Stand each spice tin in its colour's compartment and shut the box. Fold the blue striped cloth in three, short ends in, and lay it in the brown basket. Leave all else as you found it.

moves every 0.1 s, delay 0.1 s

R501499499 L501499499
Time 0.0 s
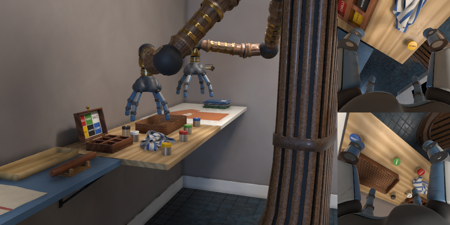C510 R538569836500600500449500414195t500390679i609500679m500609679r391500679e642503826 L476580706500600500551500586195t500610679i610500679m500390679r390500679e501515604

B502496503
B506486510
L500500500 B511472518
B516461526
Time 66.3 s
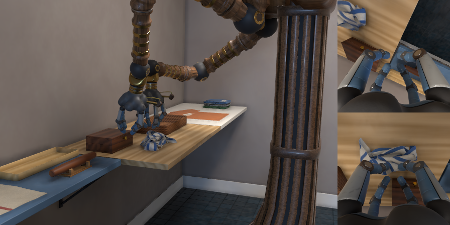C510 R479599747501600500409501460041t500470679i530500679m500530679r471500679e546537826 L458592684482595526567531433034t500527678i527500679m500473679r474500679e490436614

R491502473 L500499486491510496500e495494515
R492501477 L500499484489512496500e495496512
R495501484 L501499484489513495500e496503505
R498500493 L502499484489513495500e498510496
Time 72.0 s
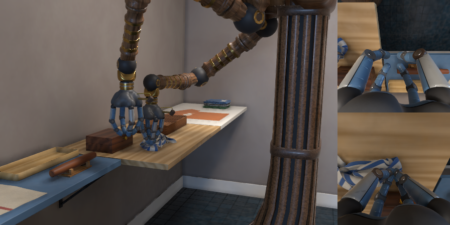C510 R480616730500600500409500459000t500491679i507501683m499511682r491501680e545543813 L457592669500600501541501409034t500527678i527500679m500473679r474500679e489437615

R501477509e495490510 L504503522501500499500t500508500i507500500e495522495
R502466517499500501500e500490518 L505506533503500498500e494535491
R504461525497500501500e507492526 L506508542504500499500e494548487
R507463534494499501500e516496535 L507509546504500499500e494556489
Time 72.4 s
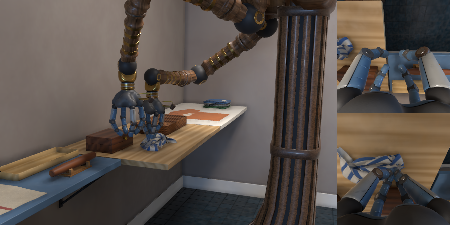C510 R481607734499600499409499460000t500491679i507501683m499511682r491501680e544540818 L458594677502600503541502409049t500535679i533500679m500467679r466500679e488445613

R509469542492499502500t500529479i453499463m501455463r541499466e526500541 L507508547504500499500i501500500e491547502
R511476547491500503500i458499461e536505543 L507508548504500499500e487532517
R512481550490500503500t500528480i460499462m501457464r540500468e542508541 L507509548504500499500e485523525
R513484551489500503500t500523484i466500471m500463472r533500475e546509538 L507509548505500499500e486522526
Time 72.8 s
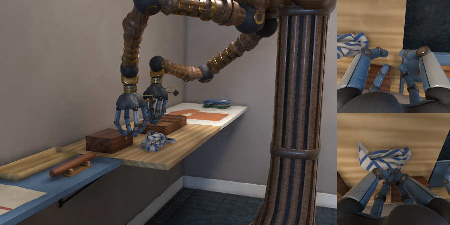C510 R484593750495599488409490459000t500491679i507501682m499511682r491500680e556540836 L461598698504600509541506409050t500535679i535500679m500466679r466500679e484463614

R513484550489500503500t500517489i475500480m500472480r525501483e548508533 L506508547505500499500e487522526
R513484548490500503500t500510493i483500488m501481487r516501489e546507527 L506508544504500499500e488521527
R512485545490500503500t500503498i493500495m501490494r506501496e543506522 L507508542504500499500e490520526
R509488537492500503500t500502498i494500496m502491495r505501497 L505506534504500499500e492516523
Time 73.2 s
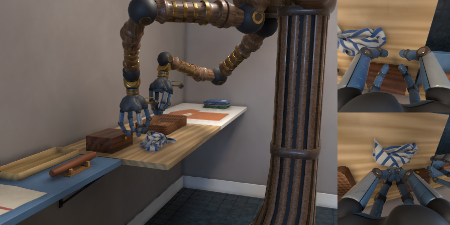C510 R489586772489595472410479462002t500491679i509502680m499513682r491502680e578545851 L463602718506599515541511410050t500535679i535500679m500466679r466500679e478472625

R507491527495500502500r505501497 L504504524e495513516
R504495514497500501500i493499496 L502502513e498510507
R502498504t500503498m501491495r505502497 Le499506504
hold
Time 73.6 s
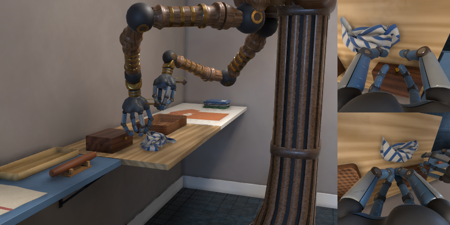C510 R491582784485592463411472464004t500490679i511502681m500513682r490502680e590546856 L465605730507598518542513410050t500535679i535500679m500466679r466500679e476477632

Ri493500496 L501499499501500500500
hold
R501499499t500503498i494499496r505501497 L501499499
R499503489503500499500t500498499i499499497m502496496r500501498 L500497489499500501500
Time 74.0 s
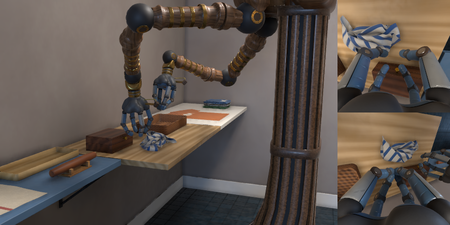C510 R491582783486592463411472464004t500490679i510502680m500513681r490502680e591546856 L464605730507598519542514410050t500535679i535500679m500466679r466500679e476477632

R496508476506500498500t500488500i511499499m502509498r488501500e487499496 L498495475498500501500e504490488
R493512461508500497500t500481501i521500500m501520499r479501500e460495484 L496493461497500501500e507485481
R490515451510500495500t500482501i520500501m501520500r480501501e448493477 L495491452496500502500e510483475
R489517447512500495500t500490500i513500500m500512500r488500500 L493491447495500502500e512482472
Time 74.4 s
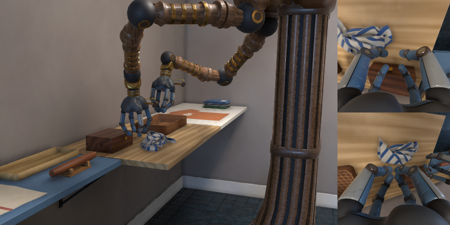C510 R490585775488595470410477463023t500478679i520501679m501521679r480502679e581545852 L463603720506599516541512410050t500535679i535500679m500466679r466500679e478472626

R490517448512500496500i505500500r495499501 L493490447495500502500e512482476
R490517448511500497500t500500499i501500500m499500500r499499500 L494490449495500501500e513483476
R491517449511500497500t500501500i499500500r501499500e449486457 L494490449494500502500e514484477
R491521451510500497500m499499500e454486455 L495490450494500502500e514484479
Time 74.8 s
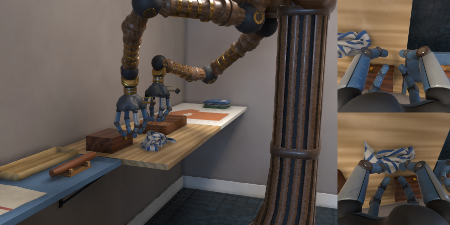C510 R484594752496599487409491460044t500468678i532501679m501532679r468502679e557541837 L459599697503600509541507409050t500535679i535500679m500466679r466500679e484463613

R492526455508500498500i499499500r501499500e464492453 L495491452495500501500e514485481
R495531466505500499500m500499500e480501462 L495492461496500501500e513495481
R498534478t500501500m500499500e494507474 L497494473497500501500e513507480
R500531490i499500500m500499500 L499496486498500501500e507510488
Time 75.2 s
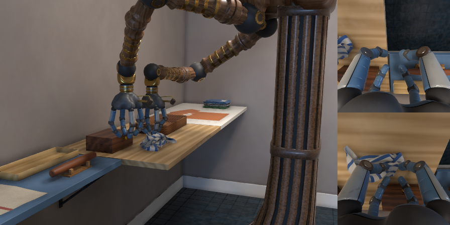C510 R481605733501600500409501459043t500469679i531500679m500531679r469501679e542537817 L457596676501600502541502409050t500535679i535500679m500466679r466500679e491457603

R501525497m500499500r501499500 L501498496e502506496
R501522500
R500519501
R501512501
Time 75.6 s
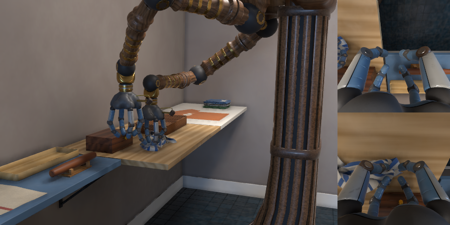C510 R480617729501600500409501459041t500470679i530500679m500530679r470500679e543541813 L456595672500600501541501409050t500535679i535500679m500466679r466500679e494459599

hold
hold
hold
hold
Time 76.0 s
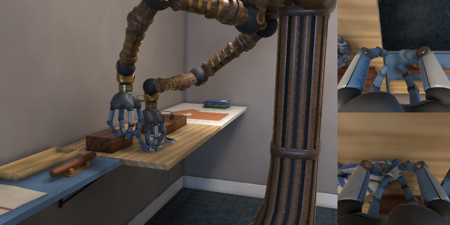C510 R480621729500600500409500459041t500470679i530500679m500530679r470500679e544542812 L456595672500600501541501409050t500535679i535500679m500466679r466500679e494459599

hold
Rt500504500i495500500m500495500r505500500
Ri494500500
Rt500504501i494500500m500494500r506500500
Rt500504500i494500499m500494499r506500499
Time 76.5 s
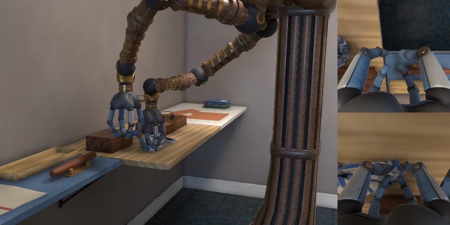C510 R480621729500600500409500459033t500473679i526500679m500526679r474500679e544542813 L456595672500600501541501409050t500535679i535500679m500466679r466500679e494459599

Rt500505500i494500500m500494500r506500500
Rt500506500i494500500m500495500r506500500
Rt500505500i495500500m500495500r505500500
Rt500506499i494500499m500494499r506500499
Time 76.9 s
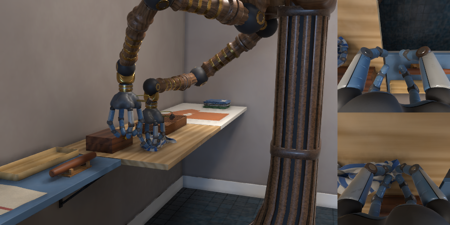C510 R480621730500600500409500459021t500479679i519500679m500520679r480500680e544542813 L456595672500600501541501409050t500535679i535500679m500466679r466500679e494459599

Rt500506499i494500499m500494499r506500499
Rt500505500i494500500m500494500r506500500
Rt500505500i495500500m500495500r506500500
Rt500505500i494500500m500494500r507500499
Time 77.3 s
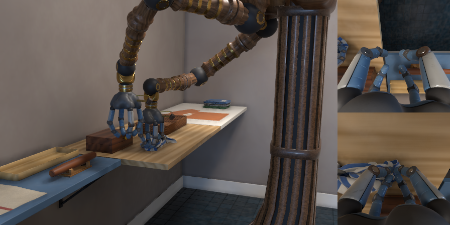C510 R480621730500600500409500459010t500485679i514500680m500515680r485500680e544542813 L456595672500600501541501409050t500535679i535500679m500466679r466500679e494459599

Rt500506499i493500499m500493499r508500498
Rt500507499i490500500m500491498r504500498
Rt500503498i490500499m500493498
Rt500513493i481500488m499481489r520499489
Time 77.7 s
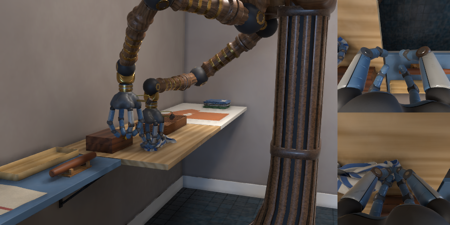C510 R480621729500600500409500459005t500488681i511500683m501512682r485501682e544542813 L456595672500600501541501409050t500535679i535500679m500466679r466500679e494459599

Rt500523485i467500474m499467477r536499477
Rt500532477i456501460m499456463r548499463
Ri456501462
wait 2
R502491503 L503501514501500500500
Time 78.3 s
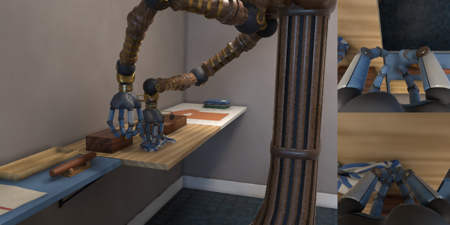C510 R480621730500600500409500459002t500489680i509499681m502510680r487501681e544542813 L456595672500600501541501409050t500535679i535500679m500466679r466500679e494459599

R502481505 L505504528502500499500
R501471509 L507506541503500499500e484517520
R502465513499500500500 L508507548504500498500e482518525
R503460522497500501500e502488524 L508508552505500498500e482521526
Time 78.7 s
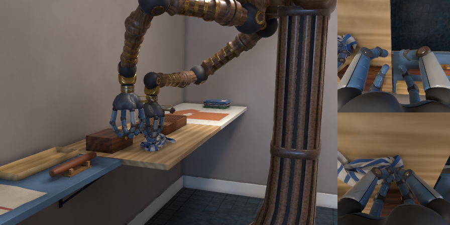C510 R481611732500600500409500459002t500489680i509499681m502510680r487501681e543541815 L458597686502600504541503409050t500535679i535500679m500466679r466500679e490463604

R506460530496500502500e510490533 L509508552505500499500e484523526
R509466539493500502500e522496540 L509508552505500499500e485523527
R511474545491500502500 L509508552506500498500e486523528
R512479548490500503500 L509507551505500498500e487522529
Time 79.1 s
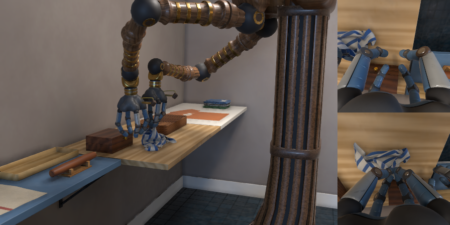C510 R483596746496600491409493459002t500489680i509499681m502510680r487501681e549538830 L461601709505599511541509409050t500535679i535500679m500466679r466500679e482472616

R513482549490500504500 L508507547505500499500e489521528
R513482549489499503500 L506506537504500500500
R512482548490499503500 L504503525503500500500
R511485543491500503500 L504501513
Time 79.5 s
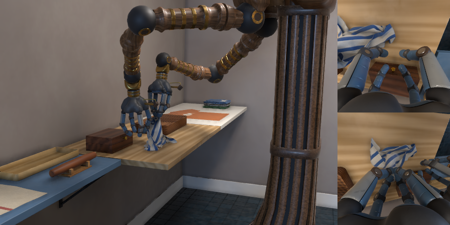C510 R488587767490596475410481461002t500489680i509499681m502510680r488501681e570541848 L464604727507598517542513410050t500535679i535500679m500466679r466500679e478479627

R510487537492500502500
R507490528494500502500e525501513
R504493519496500501500
R503496510498500500500
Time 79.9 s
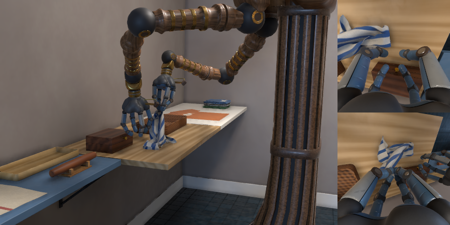C510 R491582781486593465411473463001t500489680i509499681m502510680r488501680e587543857 L464605729507598518541514410050t500535679i535500679m500466679r466500679e477481629

hold
hold
hold
hold
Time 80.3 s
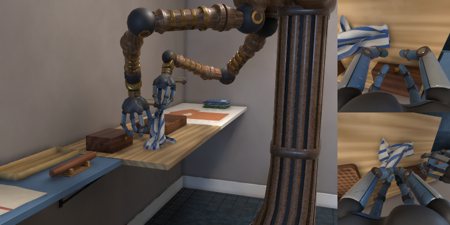C510 R491582783486592464411473464001t500489680i509499681m502510680r488501680e589543858 L464605729507598518541514410050t500535679i535500679m500466679r466500679e477481629

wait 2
L512506506
L523513513
L529518517e496516517
L529520517e496516519
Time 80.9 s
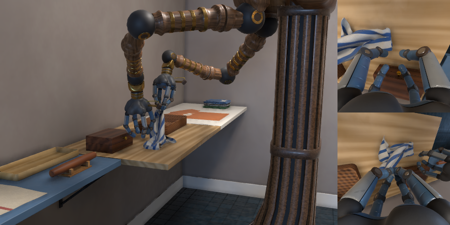C510 R491582783487592464411473464001t500489680i509499681m502510680r488501680e589543858 L469608732507598518542514410050t500535679i535500679m500466679r466500679e477484631

L522520513e498518515
L514519509e499517513
L507519505e500516510
L504517504e500513509
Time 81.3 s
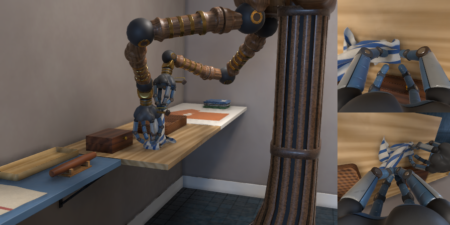C510 R491582783487592464411473464001t500489680i509499681m502510680r488501680e589543858 L478617738507598518542514410050t500535679i535500679m500466679r466500679e476491637

L502510501
hold
hold
hold
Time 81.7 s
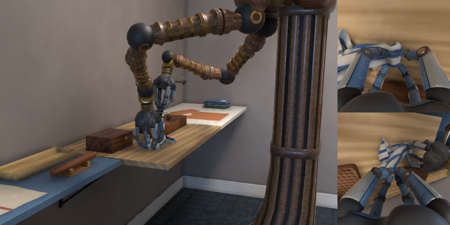C510 R491582783487592464411473464001t500489680i509499681m502510680r488501680e589543858 L479622739507598518541514410050t500535679i535500679m500466679r466500679e476494639

hold
Lt500498500i496500500m500504500r503500500
Lt500495500i494500500m500506500r505500500
Lm500506499r505500500
Lt500495500i494500499m500507499r506500499
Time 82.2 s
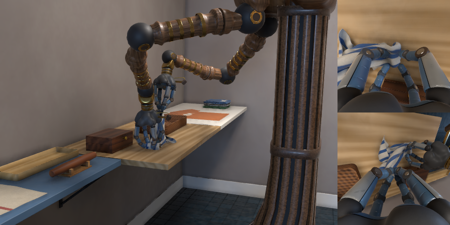C510 R491582783487592464411473464001t500489680i509499681m502510680r488501680e589543858 L479621739507598518541514410042t500532679i531500679m500470680r469500679e476494639

Lt500495500i494500500m500506500r506500500
Lt500495500i495500500m500505500r505500500
Lt500495500i495500500m500505500r505500500
Lt500495500i494500500m500506500r505500500
